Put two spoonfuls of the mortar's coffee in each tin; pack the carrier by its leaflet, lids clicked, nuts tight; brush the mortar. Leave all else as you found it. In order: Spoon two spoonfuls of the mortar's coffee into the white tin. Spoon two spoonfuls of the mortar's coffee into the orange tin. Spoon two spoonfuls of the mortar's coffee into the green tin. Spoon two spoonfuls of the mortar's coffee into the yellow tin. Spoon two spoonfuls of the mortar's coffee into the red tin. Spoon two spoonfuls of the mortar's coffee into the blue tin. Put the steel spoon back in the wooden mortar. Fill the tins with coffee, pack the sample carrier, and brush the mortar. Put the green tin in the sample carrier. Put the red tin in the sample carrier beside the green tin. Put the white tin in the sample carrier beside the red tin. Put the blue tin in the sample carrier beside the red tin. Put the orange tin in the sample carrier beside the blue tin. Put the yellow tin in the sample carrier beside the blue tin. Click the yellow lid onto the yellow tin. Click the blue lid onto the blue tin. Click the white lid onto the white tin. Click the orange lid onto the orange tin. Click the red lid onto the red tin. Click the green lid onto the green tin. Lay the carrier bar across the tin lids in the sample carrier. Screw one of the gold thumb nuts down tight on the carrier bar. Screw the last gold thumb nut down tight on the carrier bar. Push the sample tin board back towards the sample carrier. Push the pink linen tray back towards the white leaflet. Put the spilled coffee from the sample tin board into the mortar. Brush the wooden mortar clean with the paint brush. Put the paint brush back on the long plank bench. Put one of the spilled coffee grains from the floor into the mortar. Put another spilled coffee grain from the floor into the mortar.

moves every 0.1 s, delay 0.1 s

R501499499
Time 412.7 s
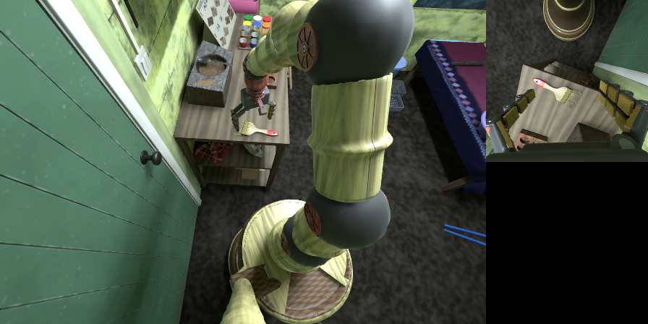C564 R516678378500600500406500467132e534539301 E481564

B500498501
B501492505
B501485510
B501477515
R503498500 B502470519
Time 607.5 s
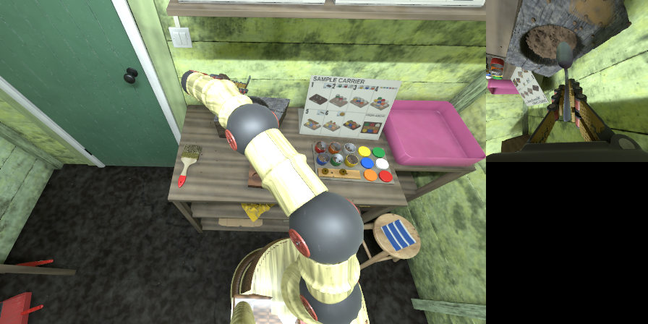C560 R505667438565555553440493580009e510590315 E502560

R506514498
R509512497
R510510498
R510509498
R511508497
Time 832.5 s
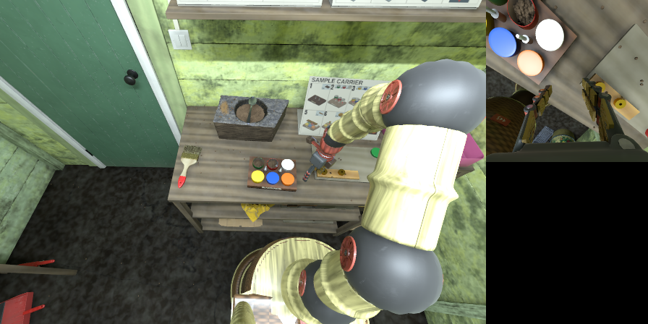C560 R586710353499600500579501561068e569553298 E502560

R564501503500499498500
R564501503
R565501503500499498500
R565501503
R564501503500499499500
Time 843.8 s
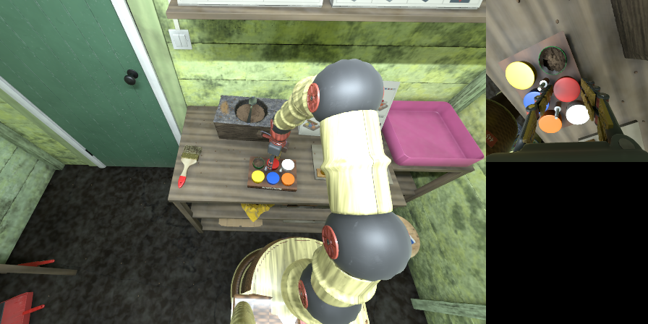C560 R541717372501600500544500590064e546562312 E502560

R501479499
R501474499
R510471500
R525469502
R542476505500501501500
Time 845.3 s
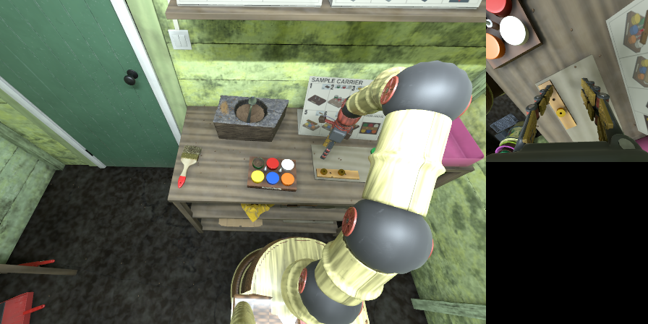C560 R609706381499600499549501587064e582565312 E502560

R564506508501502499500
R564505509
R563505509500501498500
R562506509500501498500
R562506509501501499500
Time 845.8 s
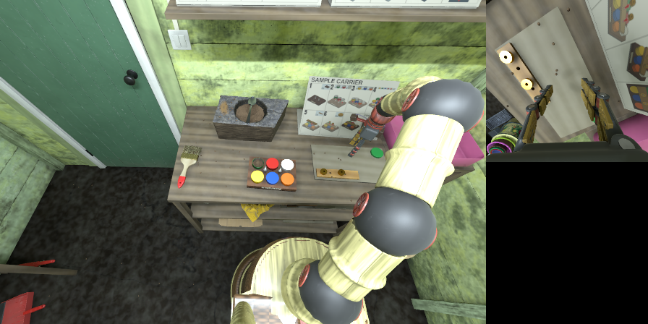C560 R644710386499600499551501586064e600578316 E502560

R561505508501502499500
R559505508
R548504506
R532502504
R516499502501501498500
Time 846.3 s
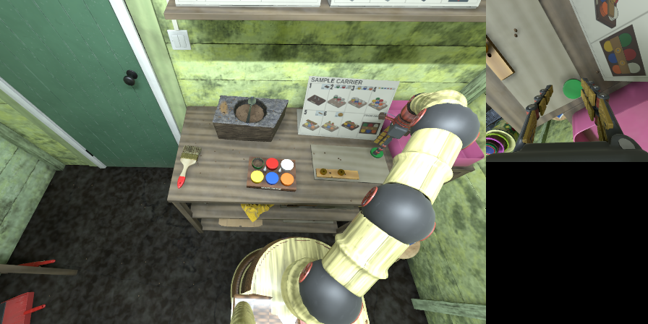C560 R674714390498600500553501585064e615595319 E502560

R504498501
R499499499500500499500
hold
hold
R499504499500500500504
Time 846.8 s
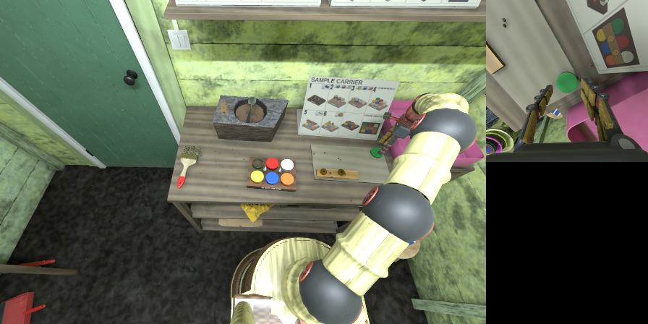C560 R677714391500600500553500585064e616596319 E502560

R499511498
R499516498
R499517499501500499500
R499515499
R498511498
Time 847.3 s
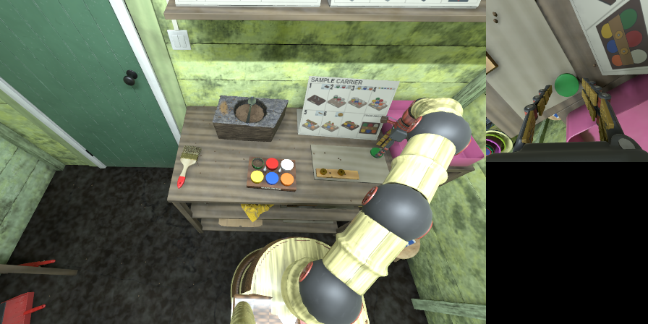C560 R677721390500600500553500585068e616600320 E502560

R499504499
hold
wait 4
R499498499500500500477
hold
hold
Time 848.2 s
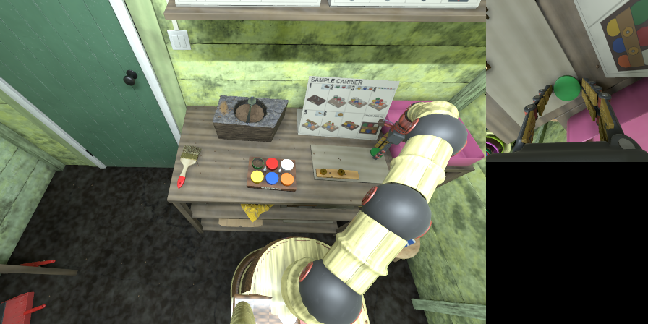C560 R677725390500600500553500585068e617602321 E502560

hold
hold
hold
hold
hold
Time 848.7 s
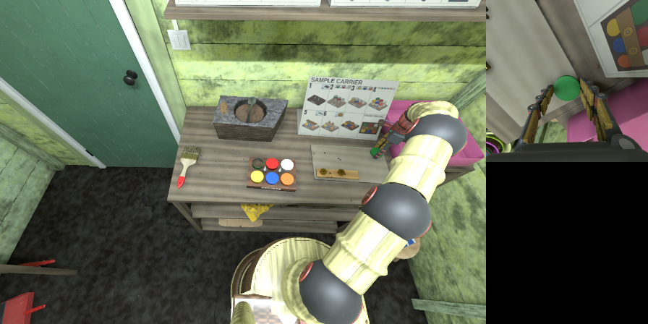C560 R677725390500600500553500585059e617602320 E502560

hold
hold
R499493499
R499485499
R493477498
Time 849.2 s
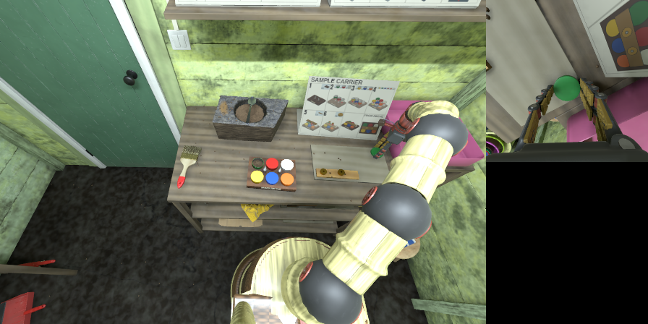C560 R677723390500600500553500585059e617601320 E502560

R482472496
R466475494
R448482491
R438488490
R435489490
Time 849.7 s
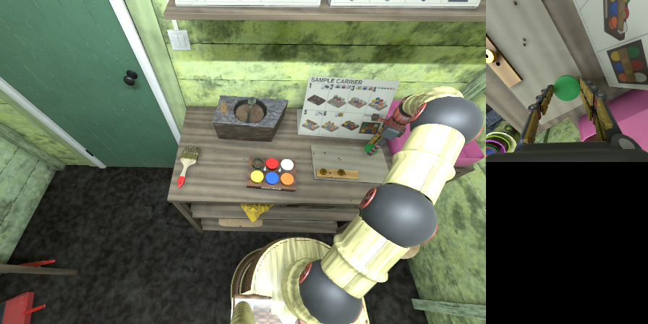C560 R656712387501600501553499585059e604582317 E502560

R436489490
R436490489
R436490490
R436491490
R435492490
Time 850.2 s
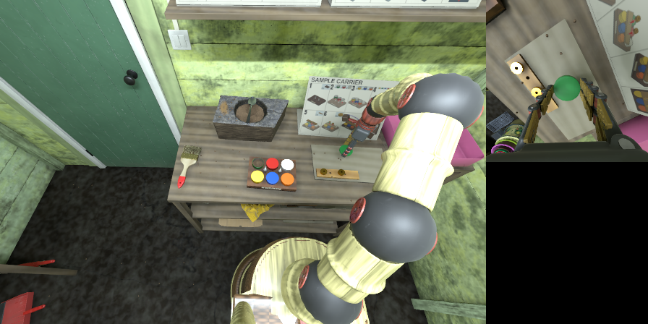C560 R622707383501600501553499585059e586567312 E502560

R435493490
R435494490
R435495490
R436496490
R436497490
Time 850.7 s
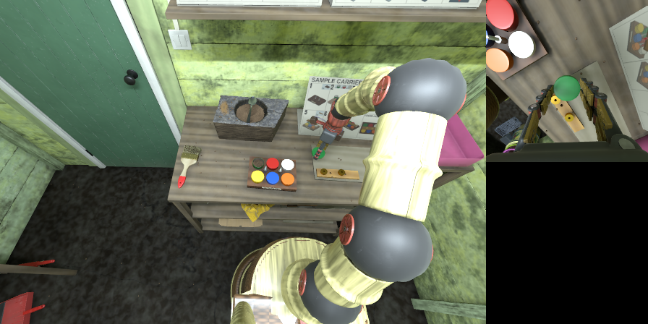C560 R587704378501600501553499585059e568558307 E502560

R435498490
R435499490
R436499491
R436500491
R437500490
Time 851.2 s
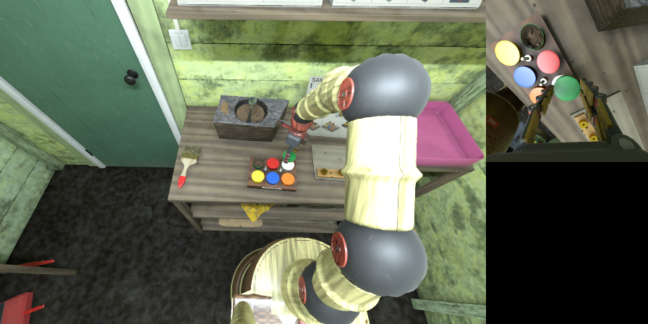C560 R552705373502600501553499585059e551555304 E502560

R440500491
R451500492
R467500494
R483499497499500502500
R494499499
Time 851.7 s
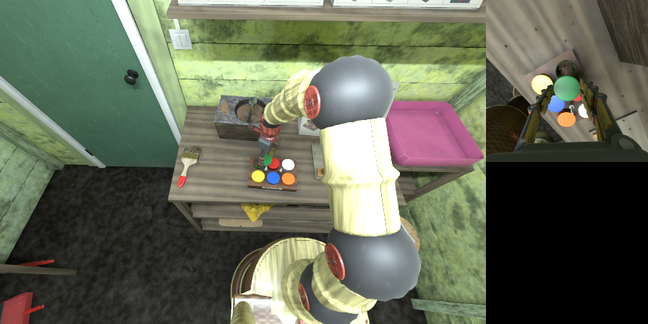C560 R530705370501600500553499585059e542555303 E502560

hold
hold
hold
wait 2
R502498499
R503498499
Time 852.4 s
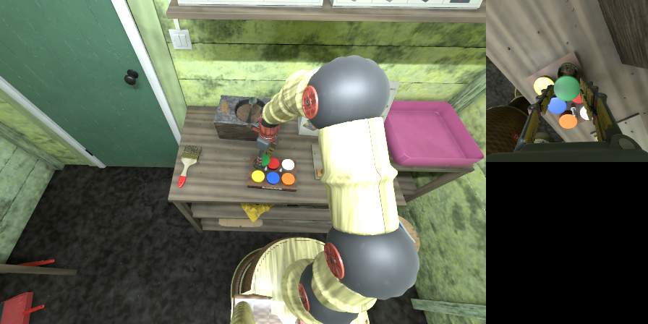C560 R529705370500600500553500585059e541555303 E502560

hold
hold
hold
R495500503503500504500
R491502506506500508500
R493509505506500509500
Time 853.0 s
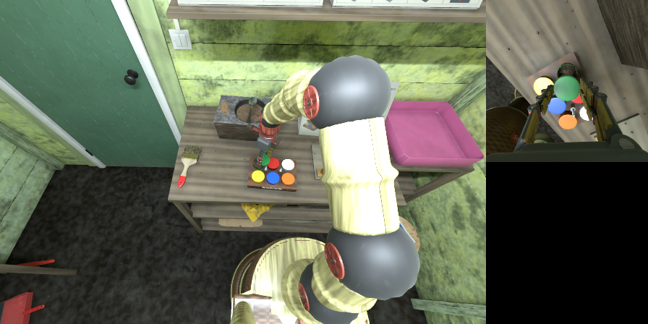C560 R528706371496600503553500585059e542555303 E502560

R497516503505500508500
R500517501503501505500
R501512500
R501508499
R500505499
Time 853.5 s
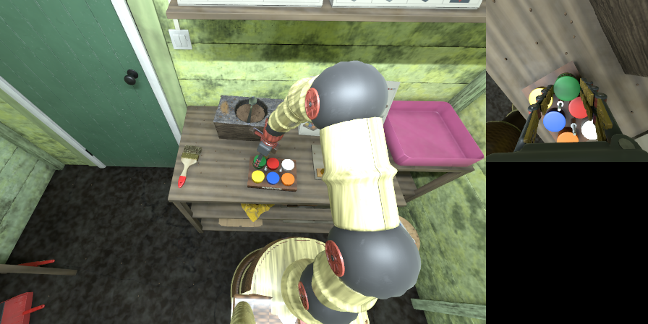C560 R526713373487599508554500584059e543559306 E502560

R499502501
R498499503
R497498501
R497499499499500498500
R498500499497500495500
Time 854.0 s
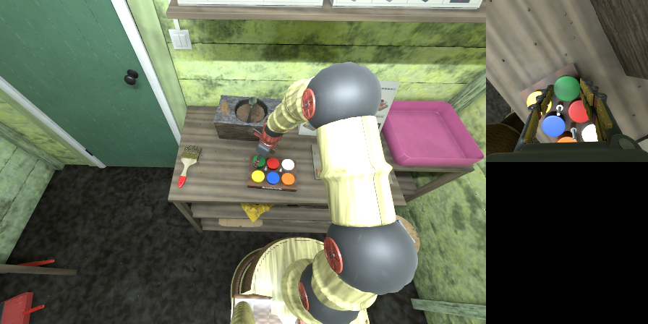C560 R525715373488599508554500584059e542560308 E502560

R498501501495499493500
R499502501495499493500
R500502500496500494500
R500500499
R501498498500500499500
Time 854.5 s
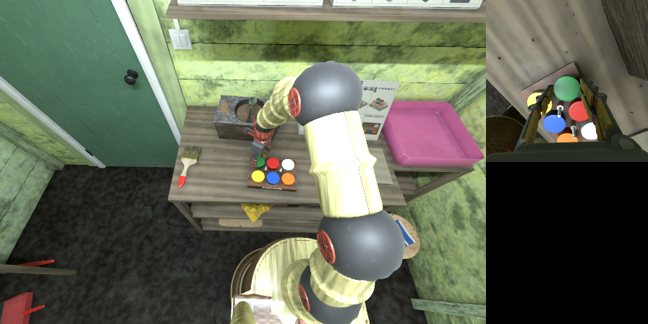C560 R524716374499600500553500585059e538563311 E502560

R501498498
hold
hold
R501501499
R501505499
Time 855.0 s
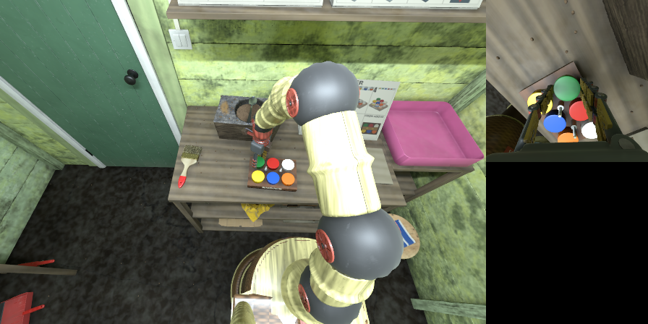C560 R524716374500600500553499585059e537563311 E502560

R502507499
R501509499
R501510499
hold
hold
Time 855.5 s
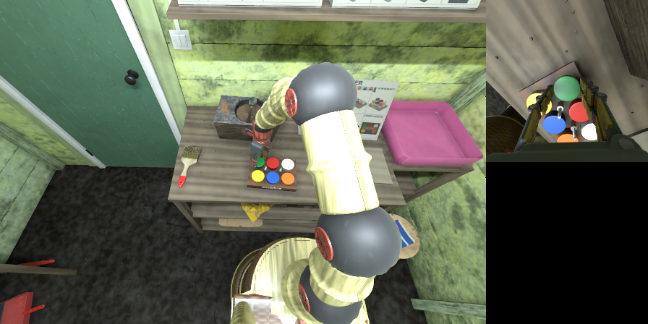C560 R524717375500600500553500585059e537564314 E502560

hold
hold
R501504498
R501500498
R501499498
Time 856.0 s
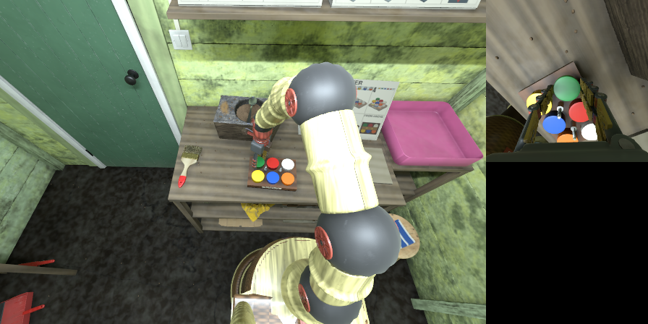C560 R524717375500600500553500585059e537564314 E502560

hold
hold
R501499498500500500510
R501500498500500500509
hold
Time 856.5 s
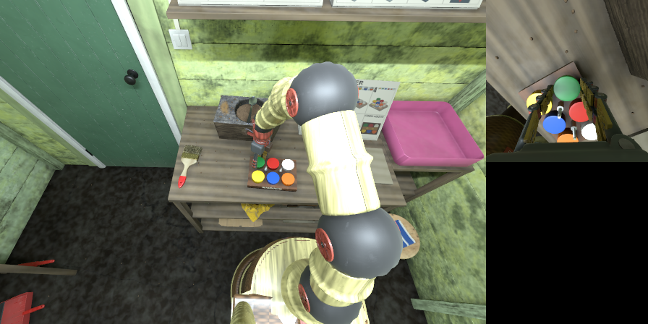C560 R524717374500600500553500585059e537563312 E502560

hold
hold
R501498499
hold
hold
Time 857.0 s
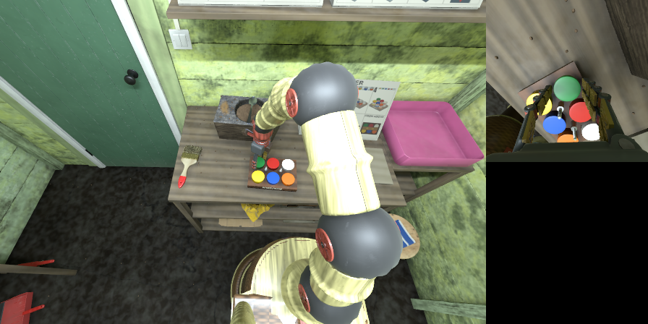C560 R525717374500600500553500585068e537563312 E502560

R501494499
R501487500
R503481498
R508477493500499500500
R520478484500497500500
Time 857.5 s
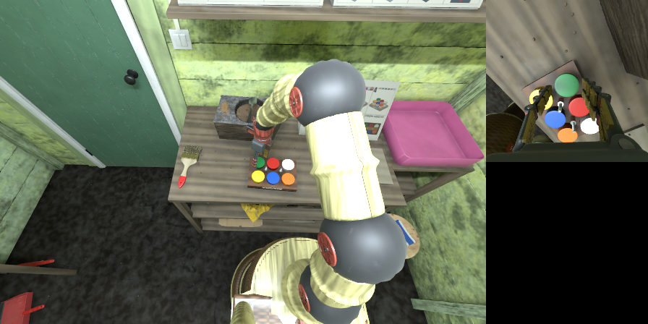C560 R526711372500600500553500585068e539559307 E502560

R536482472500495500500
R549488466500493500500
R554491469500492500500
R556494476499492499500
R558498485499491499500
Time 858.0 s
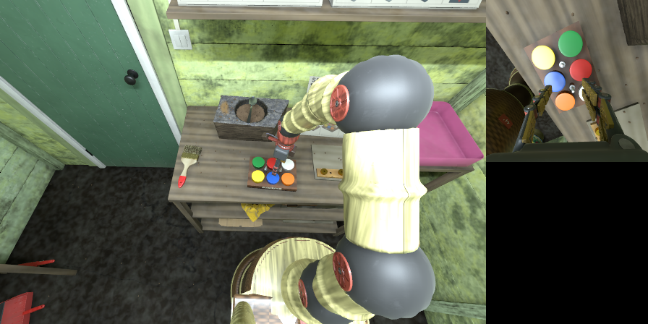C560 R547704359499600501543499590068e548551297 E502560

R560502494499491499500
R563504500500491499500
R564506503500490499500
R565506504500490499500
R565506504500490498500
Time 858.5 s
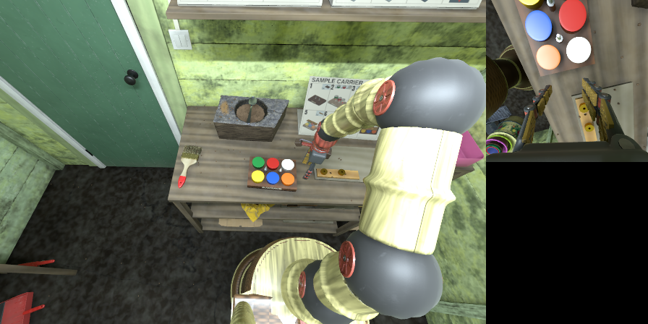C560 R583707357499600500524500597068e567553298 E502560

R565505505500491498500
R562505504500491498500
R559506503500491498500
R549505503500492499500
R534502502500495499500
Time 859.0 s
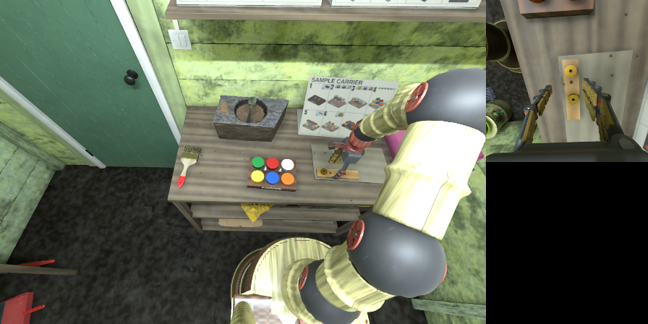C560 R615711359499600500508500600068e583559301 E502560

R518500501501497498500
R506499500
hold
hold
hold
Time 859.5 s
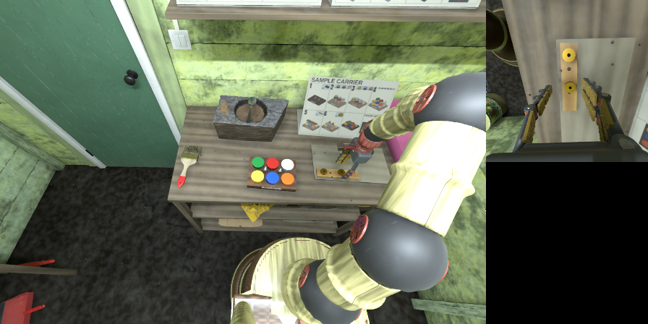C560 R620711359500600501505499600068e586560302 E502560

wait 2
R498498499
R497498499
Re502500508
R499499499
hold
